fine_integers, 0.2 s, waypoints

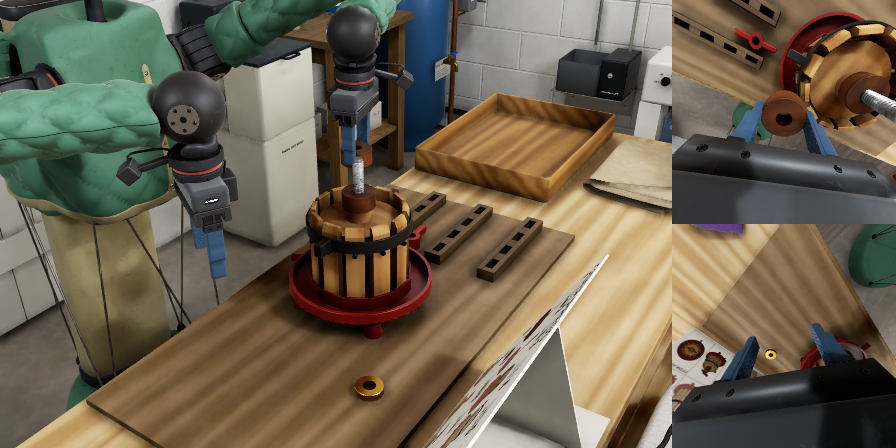R 818 -320 1115, 0 0 -100, -92 40 0, 74. L 734 76 1107, 0 1 -100, 34 -94 -1, 54. Camera 1528 -812 1629, -60 63 -49, 73 68 -3
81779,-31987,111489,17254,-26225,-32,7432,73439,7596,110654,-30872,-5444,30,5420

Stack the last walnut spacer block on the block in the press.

81782,-31995,111461,17254,-26221,-22,7432,76204,4557,115529,-30882,-5439,-5,4429
